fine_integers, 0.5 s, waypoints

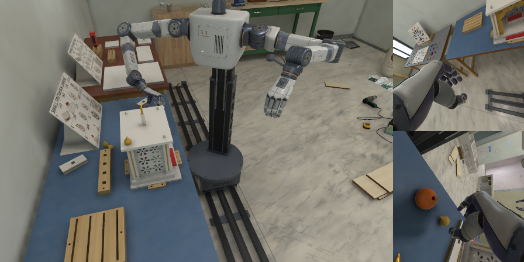R 333 -266 68, 44 30 -85, -55 83 0, 30, tips 15 16 124, 15 78 125, 7 43 74, -10 41 66, -21 39 59. L 501 381 327, 0 0 -100, -94 34 0, 32, tips 15 -23 124, 21 -70 126, 4 -70 125, -13 -70 121, -27 -73 109. Base. Camera 1380 422 895, -72 -30 -63, -38 93 -1
33257,-26554,6823,-7509,24890,2190,2978,1511,1599,12395,1478,7826,12498,657,4327,7416,-1024,4066,6627,-2124,3931,5927,50093,38103,32737,-17984,25733,65,3204,1504,-2321,12416,2078,-7037,12559,410,-7014,12480,-1268,-7037,12127,-2728,-7304,10899,0,0,0

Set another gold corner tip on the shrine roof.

33624,-26309,5416,-7725,24833,2251,2237,1511,2299,12395,1578,7126,12498,657,4327,7216,-1024,4066,6427,-2150,3928,5857,50090,38109,32734,-17985,25733,64,3209,1549,-2298,12418,2074,-7034,12561,411,-6999,12475,-1265,-7028,12122,-2723,-7321,10900,-4,-2,0
